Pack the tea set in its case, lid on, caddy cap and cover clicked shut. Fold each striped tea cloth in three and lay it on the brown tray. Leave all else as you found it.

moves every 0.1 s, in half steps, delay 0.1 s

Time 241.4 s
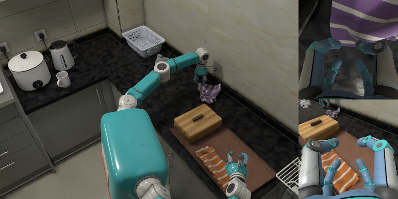C544 R576760420525531592562567460048t500470623i531500623m500531623r470500623e523747311 L568800604500600500552500414040t500527623i526500623m500473623r473500623e502751572

L507502505
hold
hold
hold
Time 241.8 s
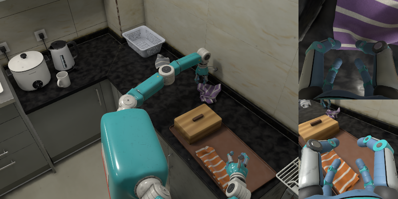C544 R576760420525531592562567460048t500470623i531500623m500531623r470500623e523747311 L569801605500600500552500414040t500527623i526500623m500473623r473500623e508752566

L499504502
L500510504
L500516504
L501516503
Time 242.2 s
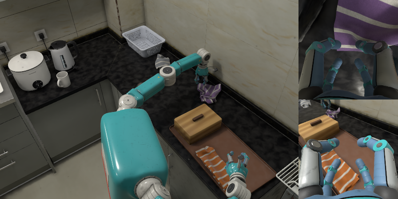C544 R576760420525531592562567460048t500470623i531500623m500531623r470500623e523747311 L570803605500600500552500414040t500527623i526500623m500473623r473500623e510753564

L499510502
hold
L497498501
hold
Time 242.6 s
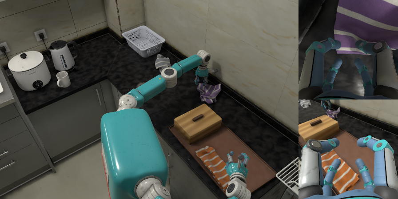C544 R576760420525531592562567460048t500470623i531500623m500531623r470500623e523747311 L570805606500600500552500414040t500527623i526500623m500473623r473500623e512754562

hold
hold
L502502501501500498500e489502510
L502506501503500497500e476504529
L500510500503500497500e476504529
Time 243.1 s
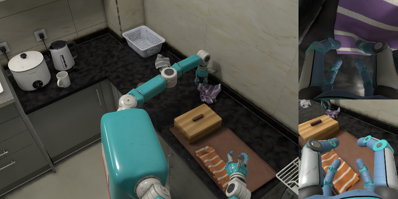C544 R576760420525531592562567460048t500470623i531500623m500531623r470500623e523747311 L570806606500600500552500414040t500527623i526500623m500473623r473500623e511754563

L502510501502500496500e483506514
L500512500
L500510500
L500506500
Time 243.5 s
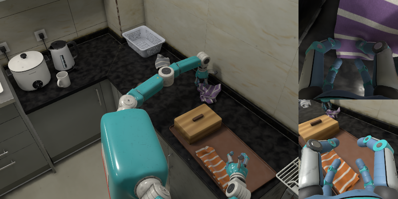C544 R576760420525531592562567460048t500470623i531500623m500531623r470500623e523747311 L570809606502600502552501414040t500527623i526500623m500473623r473500623e508756567

L500504500501500498500
hold
L497498501
hold
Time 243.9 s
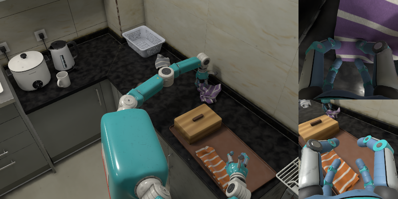C544 R576760420525531592562567460048t500470623i531500623m500531623r470500623e523747311 L571810606502600502552501414040t500527623i526500623m500473623r473500623e507756567

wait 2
L498498499
L498500499
L498500499
L498500499
hold
